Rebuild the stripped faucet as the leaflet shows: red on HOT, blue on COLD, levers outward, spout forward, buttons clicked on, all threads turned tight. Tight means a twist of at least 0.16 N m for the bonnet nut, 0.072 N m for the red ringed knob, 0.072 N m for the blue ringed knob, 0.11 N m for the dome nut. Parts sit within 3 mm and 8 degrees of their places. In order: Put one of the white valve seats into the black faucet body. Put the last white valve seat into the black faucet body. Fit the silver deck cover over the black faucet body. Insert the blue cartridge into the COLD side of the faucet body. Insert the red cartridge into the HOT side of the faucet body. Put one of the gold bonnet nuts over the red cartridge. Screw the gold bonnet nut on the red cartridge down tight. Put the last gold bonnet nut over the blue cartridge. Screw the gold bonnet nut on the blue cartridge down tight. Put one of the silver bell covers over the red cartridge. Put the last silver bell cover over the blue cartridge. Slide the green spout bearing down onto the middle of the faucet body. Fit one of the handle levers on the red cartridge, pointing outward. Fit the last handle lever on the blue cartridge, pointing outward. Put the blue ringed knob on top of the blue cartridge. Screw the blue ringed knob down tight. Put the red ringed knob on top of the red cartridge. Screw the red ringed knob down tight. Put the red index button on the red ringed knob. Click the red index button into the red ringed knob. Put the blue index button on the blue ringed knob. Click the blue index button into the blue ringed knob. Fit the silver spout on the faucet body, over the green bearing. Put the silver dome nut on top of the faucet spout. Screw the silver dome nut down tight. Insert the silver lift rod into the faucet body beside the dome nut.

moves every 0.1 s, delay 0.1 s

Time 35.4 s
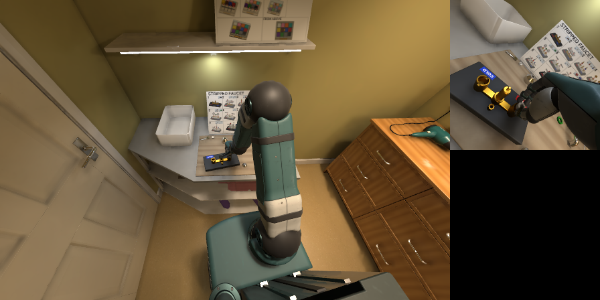C552 R508684384499600500481499598012t515533625i524558626m506562625e525552321 E488552

R500506501500502501500
R500507501
R500505500
hold
hold
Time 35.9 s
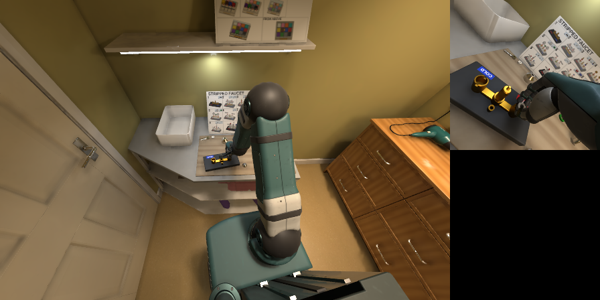C552 R508686385497600501484499599012t515533625i524558626m506561624e525553323 E488552

hold
hold
Rt500504499i500498499m500499500
Rt500501500i500501500m500499500
Rt500498500i500502500m500502500
Rt500496500i500504500m500505500
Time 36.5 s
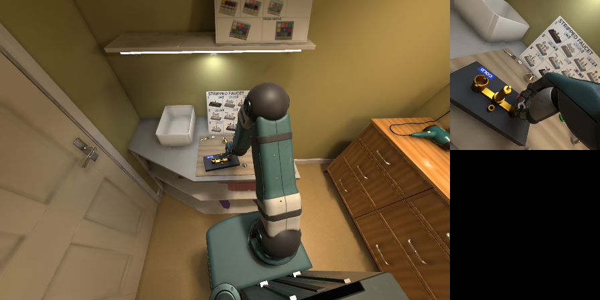C552 R508686384497600501484499599014t515531625i524559626m506560624e525553323 E488552

Rt500494500i500510500m500509501
Rt500494500i500508500m500511502
Rt500497500m500512503
Rt500500499i500501499m500501501
Rm500496500
